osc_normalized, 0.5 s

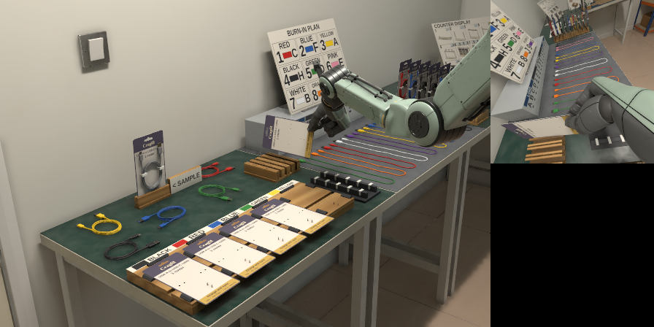R 854 -90 145, 71 24 -67, -2 -94 -35, 0, tips 20 49 148, 23 62 150, 8 54 75, -13 52 67. Base. Camera -435 910 679, 80 -47 -37, -52 -85 -4

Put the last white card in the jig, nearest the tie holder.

[-0.404, 0.081, -0.086, 0.520, 0.201, -0.159, 1.00, 0.000, 0.000, 0.000, 0.000, 0.000, 0.000, 0.000, 0.000, 0.000, 0.000, 0.000, 0.000, 0.000, 0.000, 0.000]
